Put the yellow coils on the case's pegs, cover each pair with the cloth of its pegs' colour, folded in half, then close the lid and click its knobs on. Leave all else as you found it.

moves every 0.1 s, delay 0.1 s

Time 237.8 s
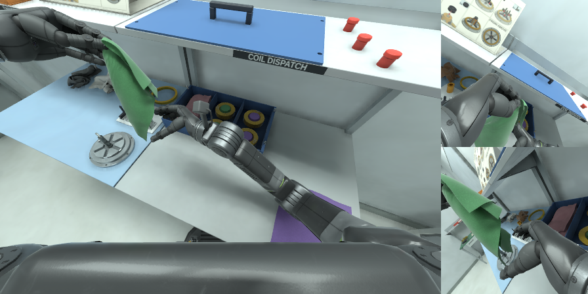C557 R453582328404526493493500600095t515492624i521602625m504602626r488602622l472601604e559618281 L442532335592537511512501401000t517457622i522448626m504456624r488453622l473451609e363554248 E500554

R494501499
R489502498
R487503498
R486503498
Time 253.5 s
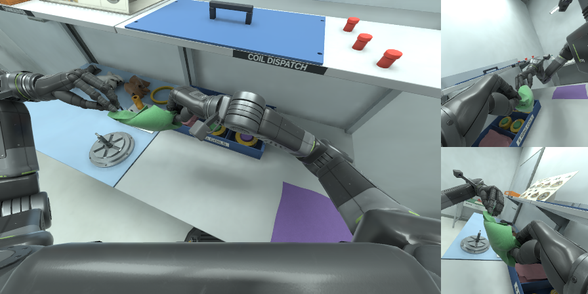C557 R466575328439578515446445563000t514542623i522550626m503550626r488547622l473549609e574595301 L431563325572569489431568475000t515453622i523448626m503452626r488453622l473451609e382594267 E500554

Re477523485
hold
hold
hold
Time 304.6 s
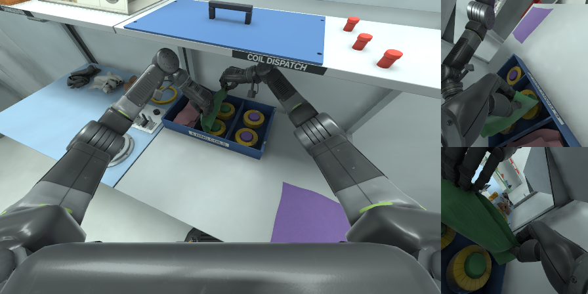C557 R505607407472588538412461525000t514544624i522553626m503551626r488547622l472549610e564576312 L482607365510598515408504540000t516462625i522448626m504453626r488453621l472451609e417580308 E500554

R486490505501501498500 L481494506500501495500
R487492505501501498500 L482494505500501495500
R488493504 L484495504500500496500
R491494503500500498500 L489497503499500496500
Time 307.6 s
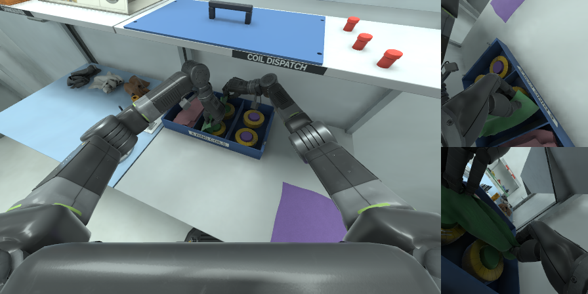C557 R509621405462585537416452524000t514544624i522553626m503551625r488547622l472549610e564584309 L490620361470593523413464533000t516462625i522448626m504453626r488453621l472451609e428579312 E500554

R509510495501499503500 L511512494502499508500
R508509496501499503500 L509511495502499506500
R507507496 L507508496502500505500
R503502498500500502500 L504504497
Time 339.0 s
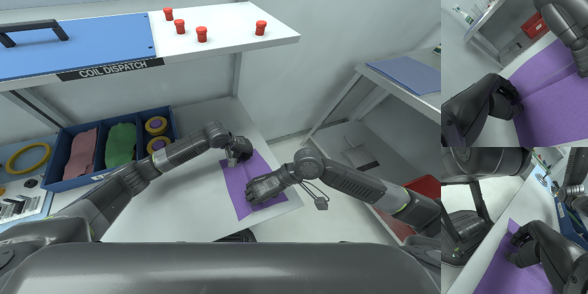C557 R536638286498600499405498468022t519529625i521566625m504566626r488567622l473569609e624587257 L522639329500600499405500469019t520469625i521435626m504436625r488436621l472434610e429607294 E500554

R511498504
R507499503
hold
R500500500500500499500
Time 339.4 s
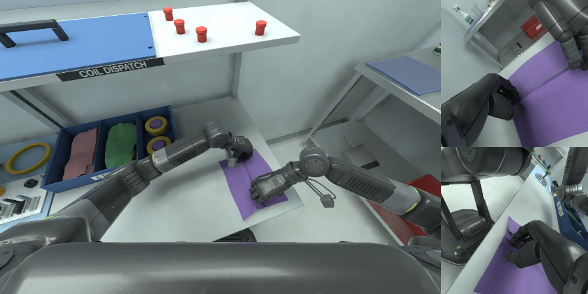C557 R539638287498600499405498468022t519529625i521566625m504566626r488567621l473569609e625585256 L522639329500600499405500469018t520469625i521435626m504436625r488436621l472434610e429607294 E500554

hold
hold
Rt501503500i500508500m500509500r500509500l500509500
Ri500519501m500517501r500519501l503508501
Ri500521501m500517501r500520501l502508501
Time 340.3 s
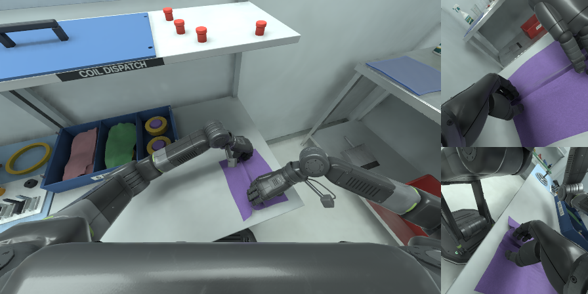C557 R539638287498600499405498468044t520532625i521591626m504591626r488592622l474583610e625585256 L522639329500600499405500469018t520469625i521435626m504436625r488436621l472434610e429607294 E500554

Rl499507499
Rl499507498
hold
hold
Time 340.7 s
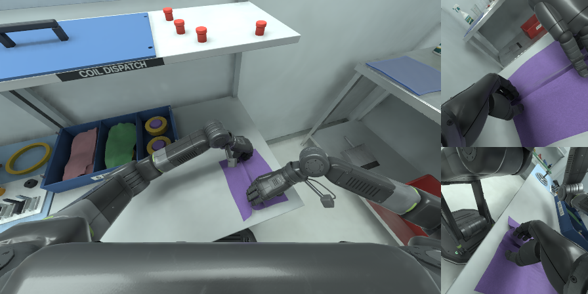C557 R539638287498600499405498468044t520532625i521591626m504592625r488593622l473591608e625585256 L522639329500600499405500469018t520469625i521435626m504436625r488436621l472434610e429607294 E500554

R499501500500500499500
R499502500501500498500
R498503500
R499502500
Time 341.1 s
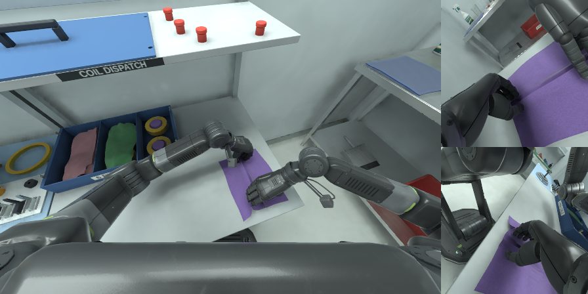C557 R539639287500600500405500468044t520532625i521591626m504592625r488593622l473593608e625586256 L522639329500600499405500469018t520469625i521435626m504436625r488436621l472434610e429607294 E500554

R499501500
hold
hold
Ri500485500m500484500r500486500l497497501
Rr500484500
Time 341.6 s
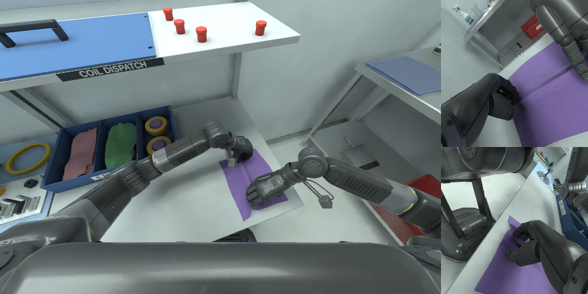C557 R539639287500600500405500468044t520532625i521591626m504592626r488592622l473593608e625586256 L522639329500600499405500469018t520469625i521435626m504436625r488436621l472434610e429607294 E500554

Rl498496501
Rl500495501
Rl501494501
Rl501494500
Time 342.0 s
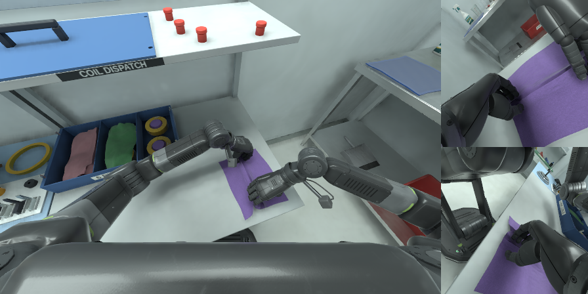C557 R539639287500600500405500468030t520532625i521577626m504577626r488577622l470588609e625586256 L522639329500600499405500469018t520469625i521435626m504436625r488436621l472434610e429607294 E500554

Rl501495500
Rl501495500
hold
hold
Ri500485500m500486500r500486500l500486500
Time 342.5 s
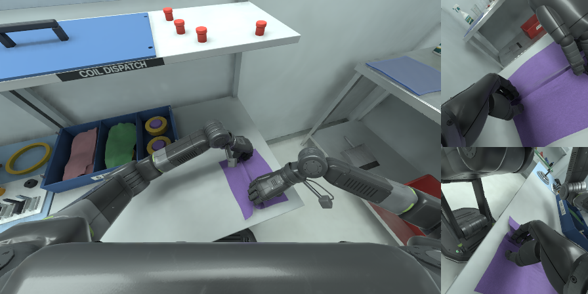C557 R539639287500600500405500468029t520532625i521577626m504576626r488577622l472579610e625586256 L522639329500600499405500469018t520469625i521435626m504436625r488436621l472434610e429607294 E500554

Rl500485500
hold
hold
hold
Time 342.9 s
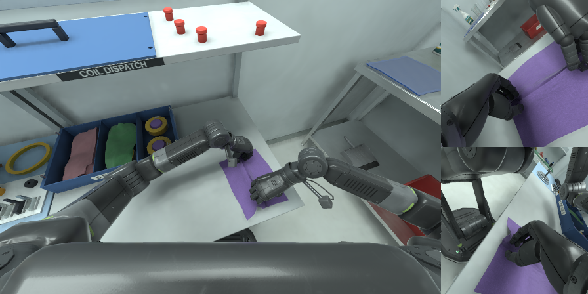C557 R539639287500600500405500468016t520532625i521563626m504564626r488563622l472565610e625586256 L522639329500600499405500469018t520469625i521435626m504436625r488436621l472434610e429607294 E500554

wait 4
Rt495506499i500494499m500494499r500495500l500494500 Lt495494499i500507499m500505500r500505500l501507499
R499500500500500499500
Ri500494500m500494500r500495500l500493499 Lm500505500r500505500
R499500500t498504500i500495500m500495500r500495500l500493499 Lt499496500i500506500m500505500r500505500l500505500
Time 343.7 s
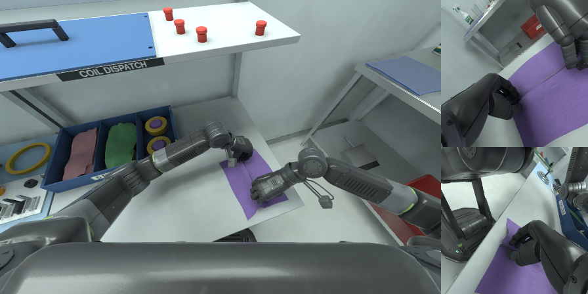C557 R539639287501600500405501468007t516537624i521559625m504560625r488559622l472559610e625586257 L522639329500600499405500469010t515464624i521438626m504440625r487440621l473440609e429607294 E500554

Ri500495500m500495500r500495500l500494500 Lt500496500i500506500m500505500r500505500
Rt499504500i500493499m500494499r500494500l500495500 Lt500496500i500507500m500506500r500505500l500504500
Rt500506500i500492499m500493499r500494500l500495500 L499501501t500495500i500509499m500506499r500505500l500505500
Rt500507499i499495499m500493499r500494500 L499501501500500501500t500494500i500509499m500507499r500505500
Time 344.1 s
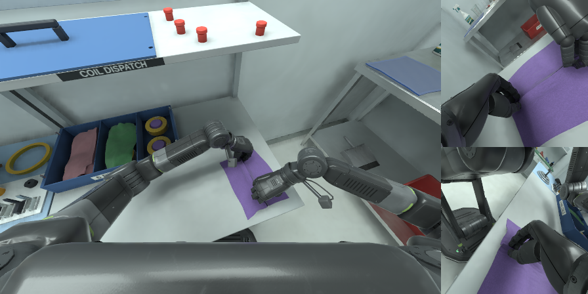C557 R539639287500600500405500468003t515538625i522556627m504556626r487553622l472552609e625586257 L522639329500600499405500469003t515462625i522443627m504445626r487446622l472445609e429607294 E500554

Rt500506499i499497499m500493499r500495499 Lt500493499i499509498m500507499r500505500l500505500
Rt501515495i499490497m501495498 Lt499497499i499505499m500507500r500505500l500504500
Rt504536482i498478491m501490494 L498502500t502473488i498517493m501508495
Rt508552465i497468483m502484490 Lt505453473i497528486m502513491
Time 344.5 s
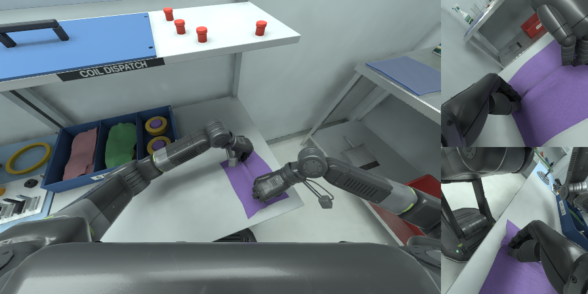C557 R539639287500600500405500468000t515539626i521554627m504554627r487548622l472549609e625586257 L522639329499600500405499469000t516463626i521447627m503449627r487452622l472450609e429607294 E500554

Rt510554460i496467481m501483490r500499500 Lt509443459i496534480m502517488
hold
Ri496466480 Lm503517490
hold
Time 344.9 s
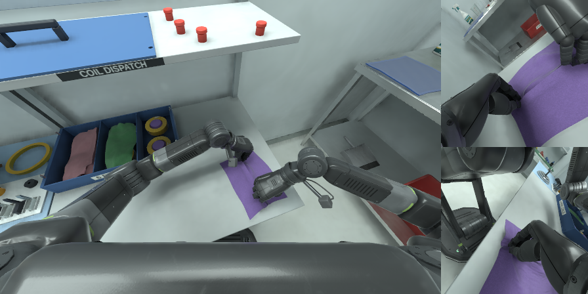C557 R539639287501600500405501468000t515545624i522554627m505552625r487548622l472549609e625586257 L522639329499600500405499469000t516459625i522446627m504449626r487453622l472451609e429607294 E500554

hold
Rt509549462
hold
Li496536480
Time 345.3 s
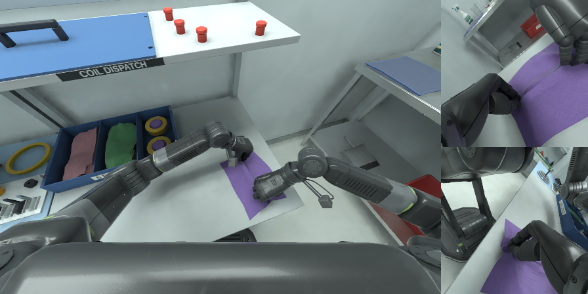C557 R539639287501600500405501468000t515545624i522553626m505552626r487548622l472549609e625586257 L522639329499600500405499469000t516459625i522446627m503449626r487453622l472451609e429607294 E500554

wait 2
R499499499 L498500500
R499497499 L498498500
R499494499 L498495500500500499500
R499492499500501501500 L499492500
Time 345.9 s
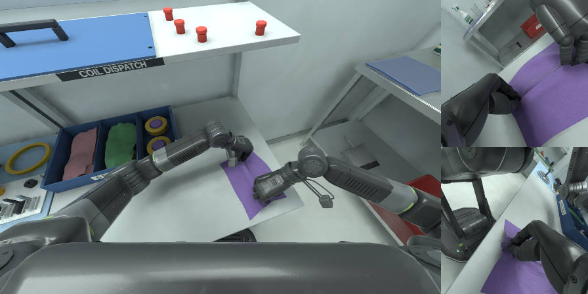C557 R539638287501600500405501468000t515546623i522553626m505552626r487548622l472549609e625586257 L522638329500600499405499469000t516459625i522446627m503450625r487453622l472451609e429607294 E500554

R499488499499500502500 L499488499501500498500t508446460
R499485499499500503500 L499485499501500497500
R498483500499500505500 L498483499502500496500i495537479
R497483499498500506500 L497483499502500495500
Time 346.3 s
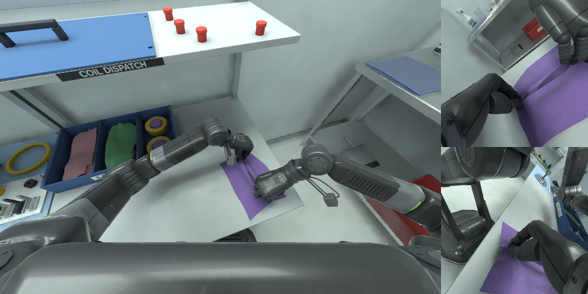C557 R539633287497600499405497468000t515546624i522553626m505552626r487547622l472549609e626583256 L522633329503600501405503469000t517456625i522445627m504456623r487453622l472451609e427606294 E500554

R497484500498500507500 L497484499502500495500t508447461
R497484499498500506500 L497484499501500494500
R497484499498500506500 L497484499501500494500
R496484499497500506500 L498484499502500495500
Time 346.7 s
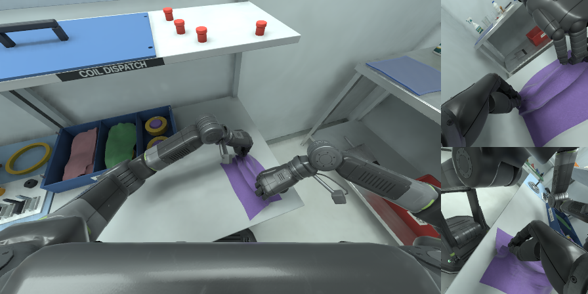C557 R538628287489599497406489468000t515546624i522553626m505552626r487547622l472549609e627581255 L521628329510599503405510469000t517456625i522445627m504456623r487453622l472451609e425606294 E500554

R497485499497500506500 L498484499502500495500
R497485499498500506500 L498484499502500495500
R498487499498500505500 L497487499501500495500
R497489499499500504500 L498489500501500496500
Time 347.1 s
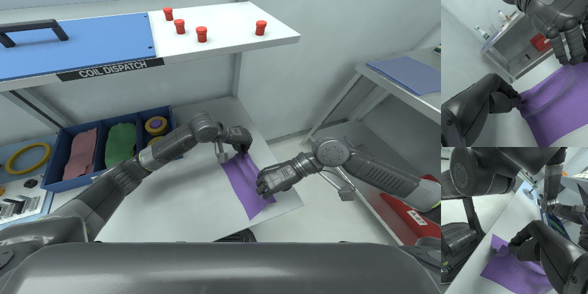C557 R537622286481598494407480469000t515545624i522553626m505552625r487547622l472549609e628579254 L521622328516599505406517469000t517455625i522445627m504456623r487453622l472451609e423606293 E500554

R498492500499500503500 L498492500
R498494500499500503500 L499494500501500498500
R499497500 L499496500
hold
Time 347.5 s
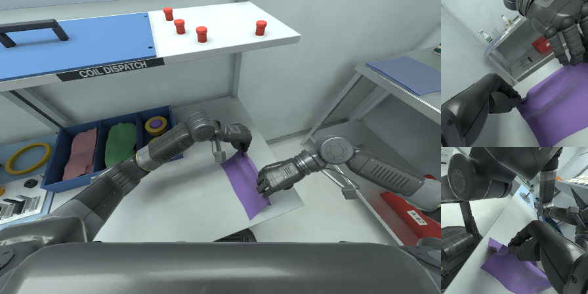C557 R536619286477597492408476469000t515545624i522552626m505552625r487547622l472549609e629578254 L521619329520598506407521469000t517455625i522445627m504456623r487453622l472451609e421606293 E500554

hold
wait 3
R497494499 L497495499
R495489499500500501500 L495490498501500498500
R492484498500500502500 L492484498502500497500
